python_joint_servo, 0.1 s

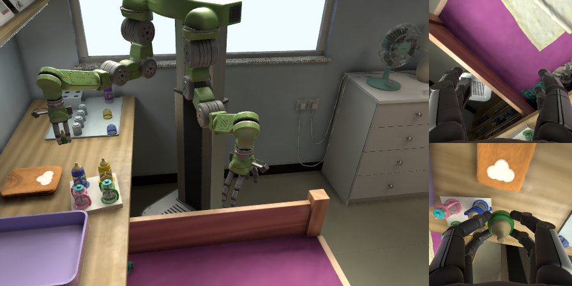R joints -9 -3 87 26 125 141 -113, 537 -126 214, 0 0 -100, -38 -92 0, 30, tips 18 -22 147, 18 24 147, -18 23 146, -18 -23 146. L joints 65 -16 78 54 111 158 -127, 253 569 194, 0 0 -100, 99 13 0, 126, tips 18 74 147, 18 -74 147, -18 -74 147, -18 74 147. Torso joints 723. Base. Camera 1008 1120 977, -62 -56 -54, -68 73 3
right.servo_j([-0.156, -0.056, 1.516, 0.451, 2.182, 2.463, -1.979])
right.gripper.move(0.030)
right.move_thumb(0.018, -0.022, 0.147)
right.move_index(0.018, 0.024, 0.147)
right.move_middle(-0.018, 0.023, 0.146)
right.move_ring(-0.018, -0.023, 0.146)
left.servo_j([1.137, -0.279, 1.366, 0.950, 1.934, 2.765, -2.214])
left.gripper.move(0.126)
left.move_thumb(0.018, 0.074, 0.147)
left.move_index(0.018, -0.074, 0.147)
left.move_middle(-0.018, -0.074, 0.147)
left.move_ring(-0.018, 0.074, 0.147)
torso.move(0.723)
base.move(0.000, 0.000, 0.000)

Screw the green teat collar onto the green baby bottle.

right.servo_j([-0.276, -0.011, 1.507, 0.418, 2.181, 2.464, -2.031])
right.gripper.move(0.015)
right.move_thumb(0.018, -0.010, 0.143)
right.move_index(0.019, 0.007, 0.141)
right.move_middle(-0.017, 0.008, 0.141)
right.move_ring(-0.017, -0.008, 0.141)
